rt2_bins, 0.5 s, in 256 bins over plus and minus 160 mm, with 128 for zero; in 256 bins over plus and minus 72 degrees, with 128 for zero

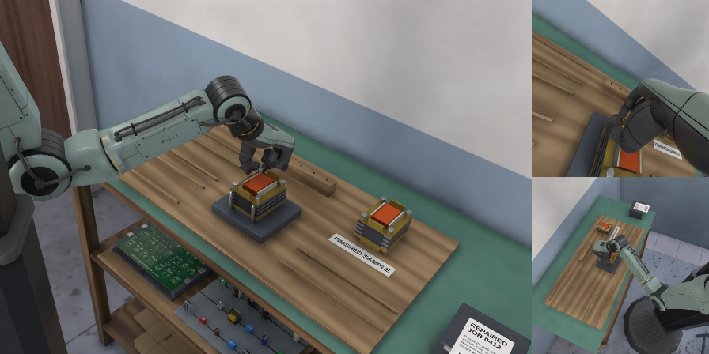R 249 -514 88, 0 0 -100, 51 -86 0, 0, tips 37 47 125, 25 67 130, 8 54 76, -14 51 67. Base. Camera -632 -324 744, 79 -18 -59, -16 -98 9

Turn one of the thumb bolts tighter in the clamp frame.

0 128 128 128 128 128 128 249 126 122 131 127 135 132 128 128 128 128 128 128 128 128 128
